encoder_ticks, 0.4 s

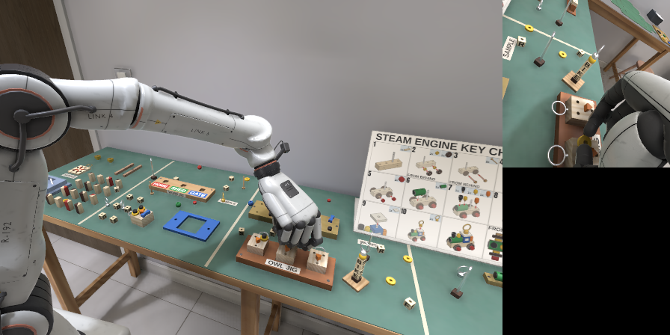R joints 40 13 100 -63 80 76, 401 -450 54, 0 0 -100, -53 -85 0, 5, tips 24 48 154, 25 84 156, 9 64 90, -14 60 80, -31 59 73. Torso joints 364. Camera -124 -455 530, 87 19 -45, 23 -97 2
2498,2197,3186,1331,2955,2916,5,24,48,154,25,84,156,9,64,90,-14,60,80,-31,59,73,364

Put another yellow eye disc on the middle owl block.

2499,2204,3194,1332,2941,2931,0,25,52,153,25,80,155,9,64,91,-14,60,79,-31,60,73,364
